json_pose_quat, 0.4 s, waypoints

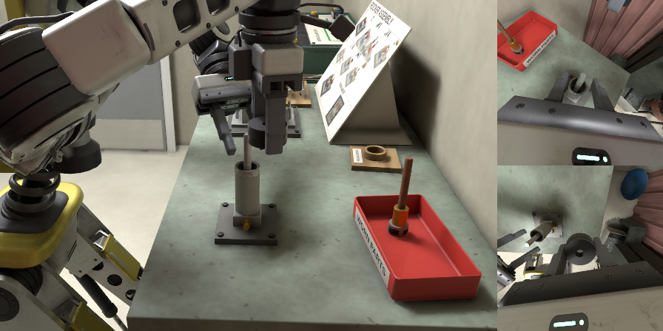R 382 -281 223, 0 0 -100, 23 -97 0, 49. L 358 -147 151, 29 -71 -64, -93 -38 0, 44. Base. Camera 350 -852 466, 2 89 -45, 100 -2 0
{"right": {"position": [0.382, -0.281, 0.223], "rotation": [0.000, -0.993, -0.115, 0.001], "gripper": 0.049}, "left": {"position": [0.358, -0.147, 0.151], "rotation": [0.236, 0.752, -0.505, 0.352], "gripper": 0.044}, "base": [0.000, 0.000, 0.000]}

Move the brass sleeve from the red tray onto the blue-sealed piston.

{"right": {"position": [0.382, -0.280, 0.223], "gripper": 0.039}, "left": {"position": [0.388, -0.123, 0.200], "rotation": [0.228, 0.762, -0.493, 0.353]}}
